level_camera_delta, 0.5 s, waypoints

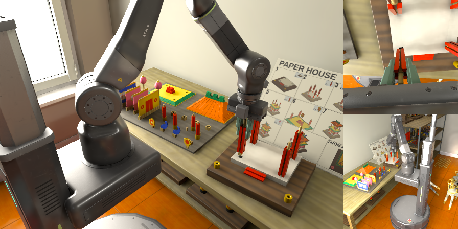R 220 503 714, 0 100 0, 78 0 -63, 19. Base. Camera 651, -1 52 86, 100 2 0

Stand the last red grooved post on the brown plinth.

R501512499500500500495 B500500500
